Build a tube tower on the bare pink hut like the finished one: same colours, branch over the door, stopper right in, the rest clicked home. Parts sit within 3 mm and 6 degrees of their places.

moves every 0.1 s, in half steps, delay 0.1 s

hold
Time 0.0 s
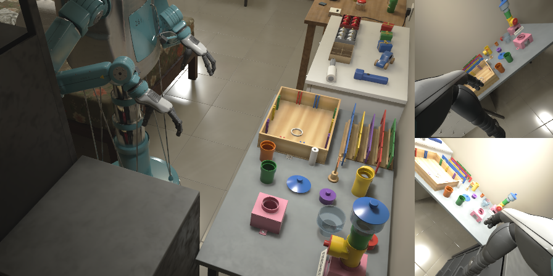C540 R467701501500600500596500471096t515488623i521606624m504606625e372665506 L492706597500600500404500529096t515512623i521394624m504394625e460702661

Le513498505
Le527494508
hold
hold
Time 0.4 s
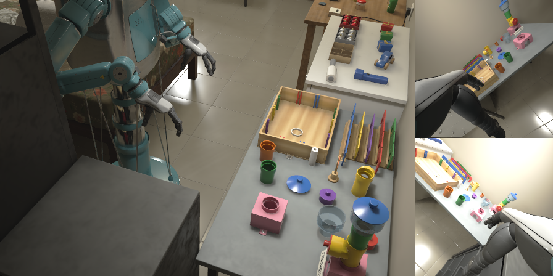C540 R467701501500600500596500471096t515488623i521606624m504606625e372665506 L492706597500600500404500529096t515512623i521394624m504394625e463702662

hold
hold
B502502494
B504506484
B508510473
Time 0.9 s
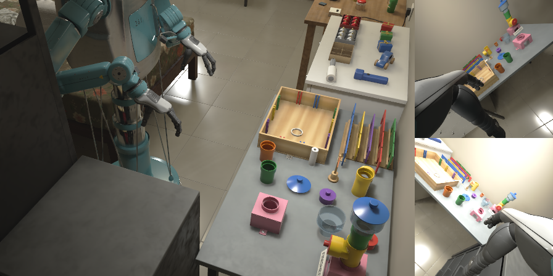C540 R466701500500600500595500470096t515488623i521606624m504606625e372665507 L492706596500600500405500530096t515512623i521394624m504394625e464701662

B511514462
B514518452
B516521444
B518523437
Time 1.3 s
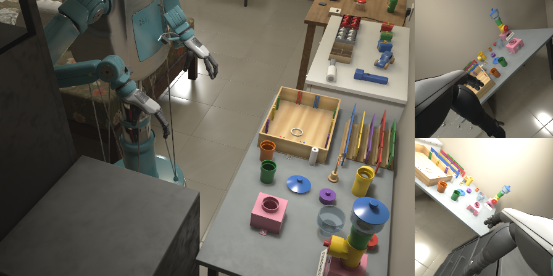C540 R456701499500600500591500458096t515488623i521606624m504606625e365665516 L495706591500600500409500542096t515512623i521394624m504394625e474701660

B520525431
B522527427
B523528424
B523527423
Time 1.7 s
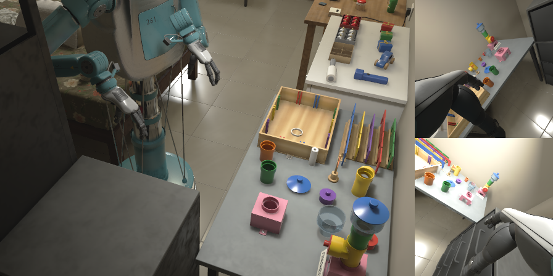C540 R440701500500600500580500439096t515488623i521606624m504606625e354665536 L497706582500600500420500561096t515512623i521394624m504394625e491701654

B522527424
B521526427
B520525432
B519523438
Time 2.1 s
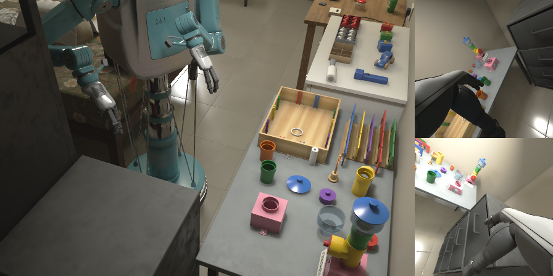C540 R423701505500600500564500423096t515488623i521606624m504606625e348665560 L497706571500600500437500577096t515512623i521394624m504394625e508701643

B516520445
B513517453
B510513463
B508510473
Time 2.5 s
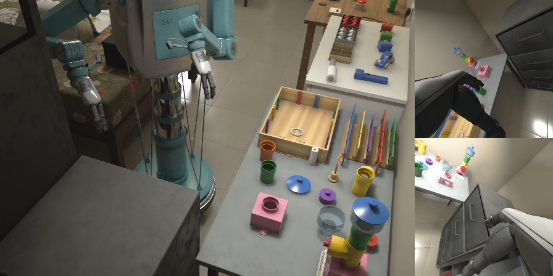C540 R412701511500600500550500414096t515488623i521606624m504606625e347665578 L496706564500600500450500586096t515512623i521394624m504394625e519701632

B505506484
B502502493
B503502493
B507504483
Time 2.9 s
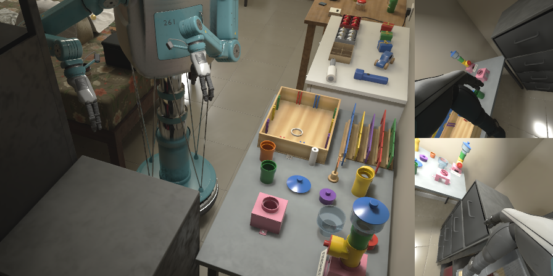C540 R409701513500600500546500411096t515488623i521606624m504606625e347665584 L495706562500600500454500589096t515512623i521394624m504394625e522701627

B512507471
B517510460
B521513450
B525514441
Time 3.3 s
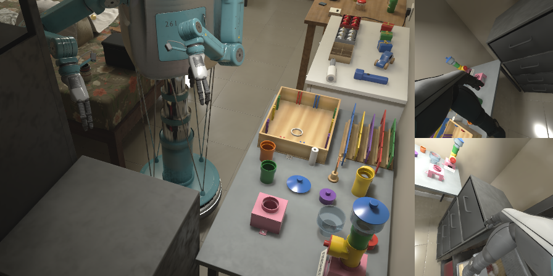C540 R402701514500600500537500407096t515488623i521606624m504606625e347665591 L493706555500600500463500593096t515512623i521394624m504394625e526701620

B528515435
B530516430
B531517426
B532518424
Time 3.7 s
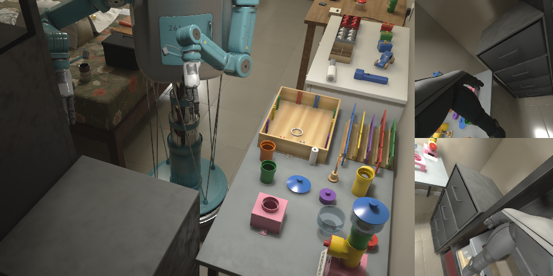C540 R389701521500600500517500402096t515488623i521606624m504606625e351665606 L487706542500600500483500598096t515512623i521394624m504394625e531701600

B533518423
B532517424
B531516428
B529515433
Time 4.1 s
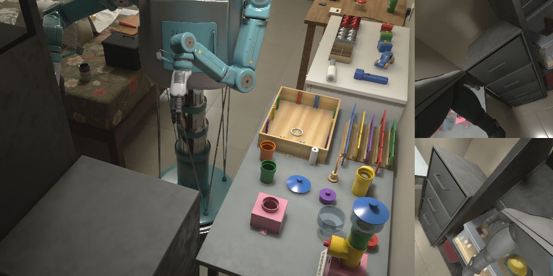C540 R376701531500600500494500400096t515488623i521606624m504606625e359665623 L476706529500600500506500600096t515512623i521394624m504394625e533701575

B526514439
B522513446
B519511455
B515509464
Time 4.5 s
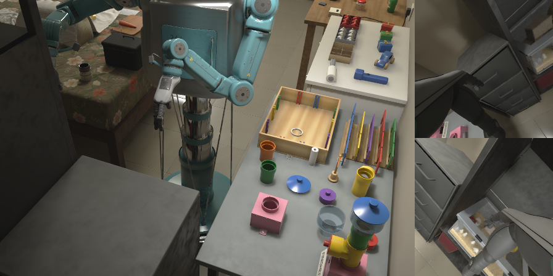C540 R368701541500600500476500403096t515488623i521606624m504606625e368665635 L465706521500600500524500597096t515512623i521394624m504394625e529701554

B510506475
B505503487
hold
hold
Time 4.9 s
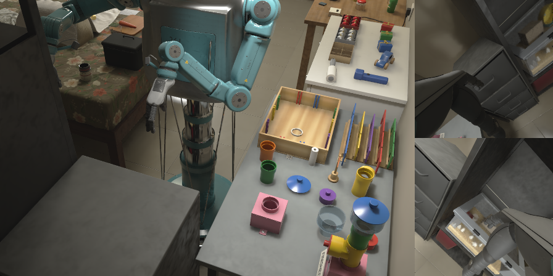C540 R365701545500600500470500405096t515488623i521606624m504606625e373665640 L461706518500600500531500595096t515512623i521394624m504394625e527701546

hold
hold
hold
R500510500e507524496 L500510500e500508497
R500526500e514556492 L500526500e499526499
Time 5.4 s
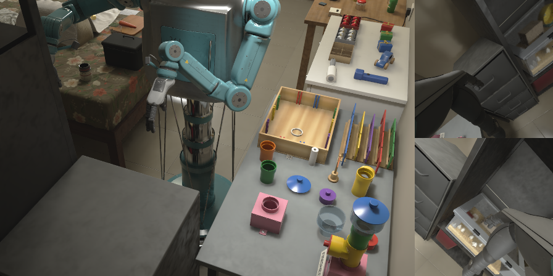C540 R365702545500600500470500405096t515488623i521606624m504606625e373667640 L461707518500600500530500595096t515512623i521394624m504394625e527702546

R500540500e516574491 L500540500e497542503
R500542500e515572489 L500542500e494548505
R500532500e513560491 L500532500e494540505
R500516500e510540490 L500516500e494522505
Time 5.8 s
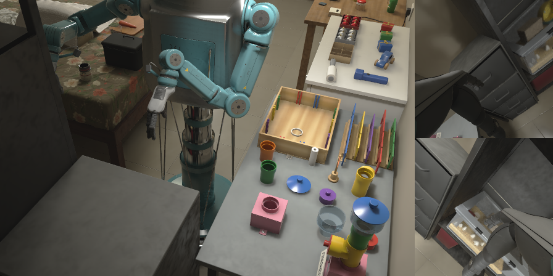C540 R365709545500600500470500405096t515488623i521606624m504606625e376678638 L461714518500600500530500595096t515512623i521394624m504394625e527709547

Re506516495
hold
L500500500
hold
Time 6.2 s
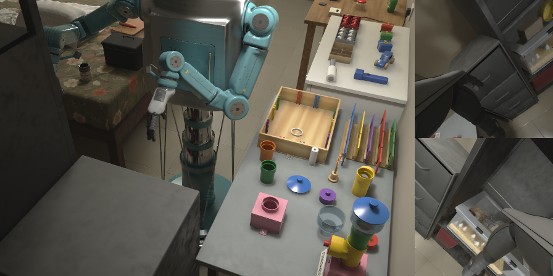C540 R365710545500600500470500405096t515488623i521606624m504606625e377683637 L461715518500600500530500595096t515512623i521394624m504394625e526712547

hold
L496498487t500496501i500504501m500504500e501494483
L497494470t500490501i500510501m500510500e504486461
L505492444t500489501i500509501m500512500e516478435
L520490421500502500500t500494500m500505500e528480433
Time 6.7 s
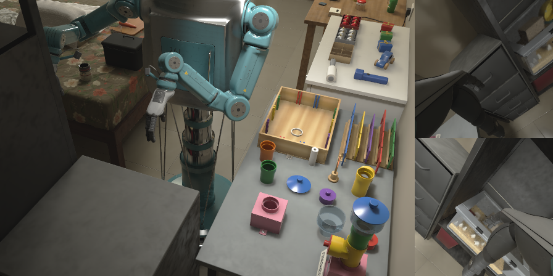C540 R365710545500600500470500405096t515488623i521606624m504606625e377683637 L461714514500600500530500595090t515506624i521402626m504400625e526710543

L541490409e541486448
L560492409t500489501i500508501m500504500e557490458
L574496415500502500500t500498500i500502500m500502500e581482449
L583500422t500492501i500504501m500503500e602472443
